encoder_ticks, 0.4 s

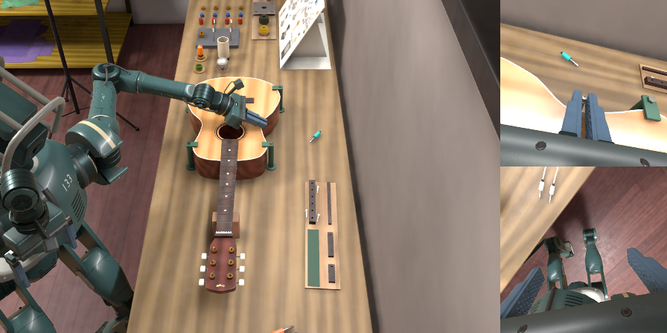R joints 155 34 -111 99 -36 101 -119, 324 -139 1152, 0 0 -100, 0 -100 0, 110. L joints 88 139 -96 112 -113 26 24, 231 705 904, 68 51 -52, 59 -80 -1, 7. Torso joints 271. Base. Camera 1122 -473 2132, -45 56 -69, 79 61 -2
3808,2436,788,3176,1636,3201,690,110,3054,3625,954,3326,766,2345,2317,7,271,0,0,2048

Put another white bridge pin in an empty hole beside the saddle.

3808,2437,788,3177,1636,3201,690,110,3008,3632,995,3332,852,2391,2272,7,271,0,0,2048
